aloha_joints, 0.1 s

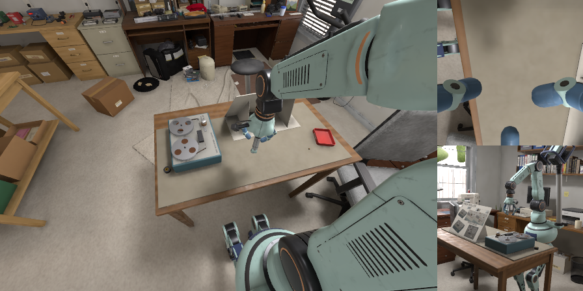R joints 4 -5 123 0 51 27, 330 -24 202, 0 -1 -100, 86 -51 1, 49, tips 0 -38 140, 26 15 133, -26 15 133. Torso joints 208. Base. Camera 45 193 665, 55 -14 -82, -24 -97 0
[0.063, -0.082, 2.152, 0.000, 0.890, 0.476, 0.34, 0.000, -0.038, 0.140, 0.026, 0.015, 0.133, -0.026, 0.015, 0.133, 0.208, 0.000, 0.000, 0.000]

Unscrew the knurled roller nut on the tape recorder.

[-0.068, -0.015, 2.087, -0.011, 0.884, 0.962, 0.26, 0.000, -0.027, 0.134, 0.020, 0.011, 0.130, -0.020, 0.011, 0.130, 0.208, 0.000, 0.000, 0.000]
